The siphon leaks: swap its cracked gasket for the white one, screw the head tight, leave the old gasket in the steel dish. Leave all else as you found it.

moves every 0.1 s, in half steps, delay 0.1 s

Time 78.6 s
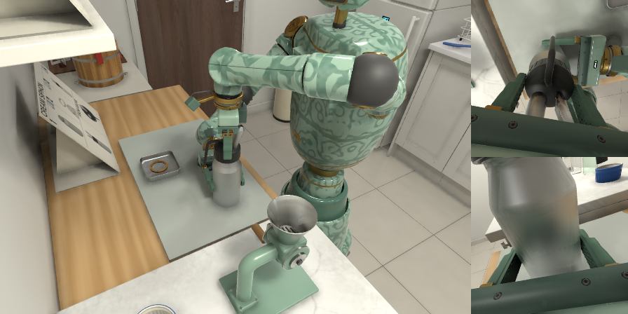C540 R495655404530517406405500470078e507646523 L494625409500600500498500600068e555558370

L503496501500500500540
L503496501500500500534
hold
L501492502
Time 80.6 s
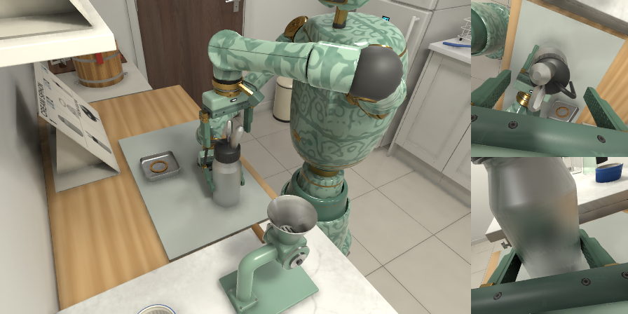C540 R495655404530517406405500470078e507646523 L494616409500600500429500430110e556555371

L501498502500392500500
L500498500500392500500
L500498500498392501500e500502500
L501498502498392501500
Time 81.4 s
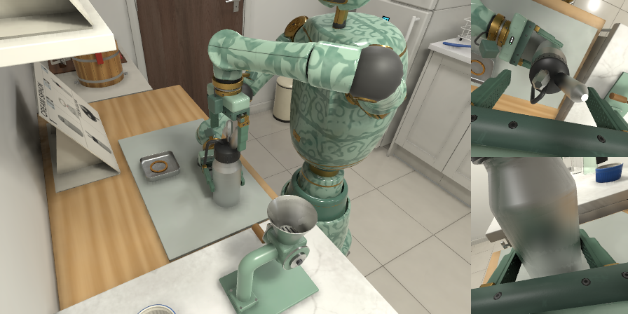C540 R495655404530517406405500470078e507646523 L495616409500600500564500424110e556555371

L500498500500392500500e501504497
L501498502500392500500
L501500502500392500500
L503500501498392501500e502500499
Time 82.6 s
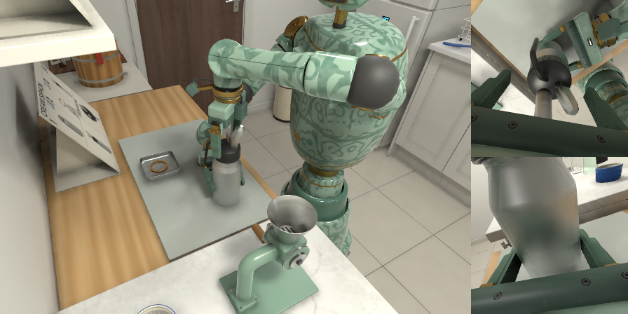C540 R495655404530517406405500470078e507646523 L494621409500600500542500591110e555558370

hold
L500502500
hold
hold
L501498502500500500460
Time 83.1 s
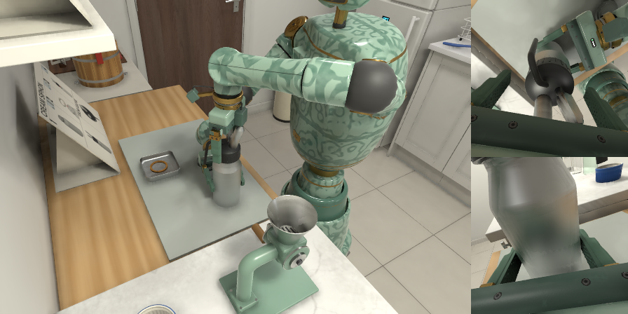C540 R495655404530517406405500470078e507646523 L494624409500600500542500591110e555560369

L501498502500500500460
L501498502500500500460
L501500502500500500460
L503500501500500500490
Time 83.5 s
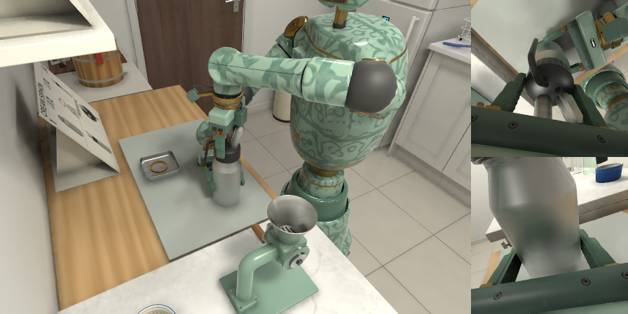C540 R495655404530517406405500470078e507646523 L494624409500600500542500591069e555560369

L503500501500500500490
L501500502500514500490
L501500502500540500500
L501500502500568500500
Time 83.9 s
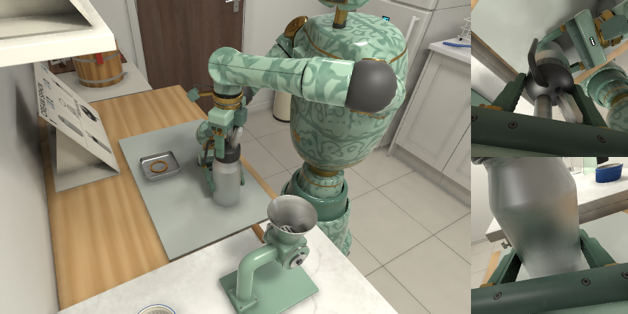C540 R495655404530517406405500470078e507646523 L494624409500600500549500587068e555560369

L500500500500592500500e499504498
L500500500500604500500
L500500500500608500500
L501500502500608500500
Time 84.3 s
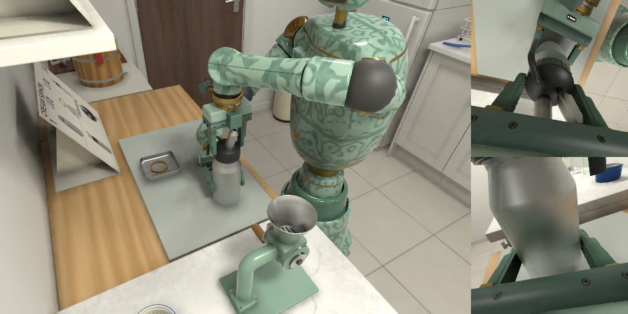C540 R495655404530517406405500470078e507646523 L494624409500600500593500538068e554560369

L500500500500608500500e500500500
L500500500502610499500
L500500500502610499500
L501500502500608500500e498500501
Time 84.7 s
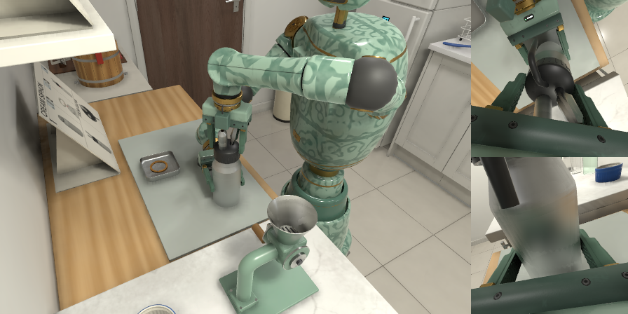C540 R495655404530517406405500470078e507646523 L494625409500600501591500460068e555559370

L499500503500608500500
L500500500500610500500
L501500502500610500500e500500500
L501500502500608500500
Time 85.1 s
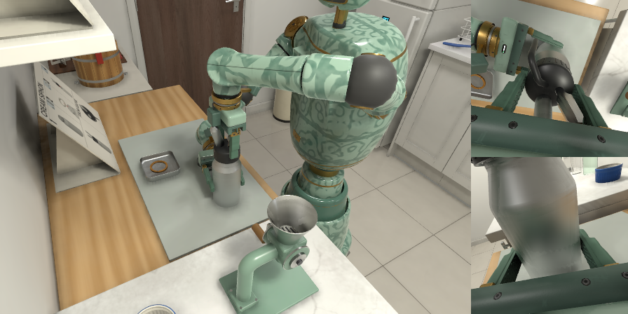C540 R495655404530517406405500470078e508646523 L494625409500600500535500406068e554558370

L499500503500608500500
L499500503500608500500e500500500
L501500502500610500500
L501500502502610499500
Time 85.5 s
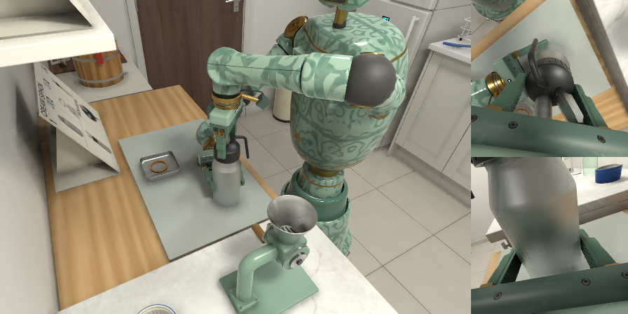C540 R495655405530517406405500470078e508646523 L494625410501600499458500409068e554558371

L501500502502608499500e501502497
L502500503500608500500
L502500503500610500500
L501500502502610499500e503500498
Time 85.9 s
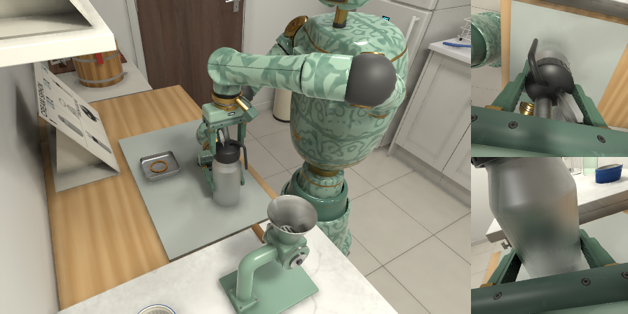C540 R495655405530517406405500470078e508646523 L494625410500600499405500467068e554558370

L503500501502608499500
L503498501502608499500e502504496
L504498502500608500500
L503498501500608500500
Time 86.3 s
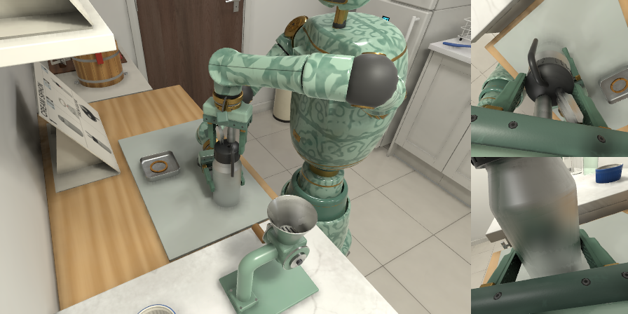C540 R495655405530517406405500470078e508646523 L494625410499600500415500553068e555558370

L501498502502610499500e500500500
L501498502501610497500
L503498501500608500500
L503498501500584500500e502500499
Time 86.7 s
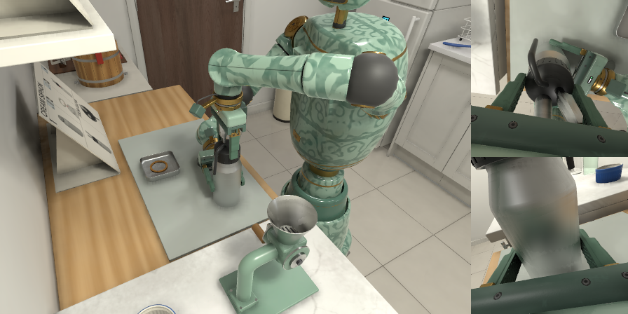C540 R495655405530517406405500470078e508646523 L494625410500600500470500595068e555558370

L503498501500542500500
hold
hold
L501498502500500500540
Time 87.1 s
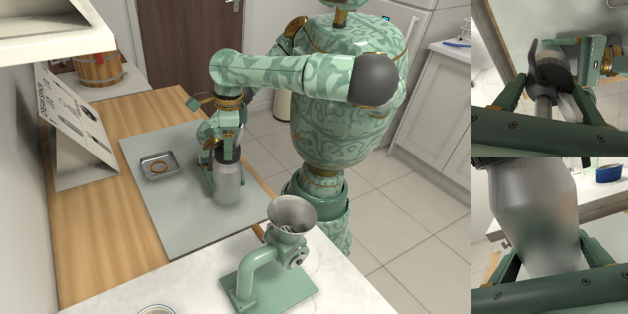C540 R495655405530517406405499470078e508646523 L495625409500600500498500600068e555558370

L501498502500500500540
L501498502500500500537
hold
L500496500
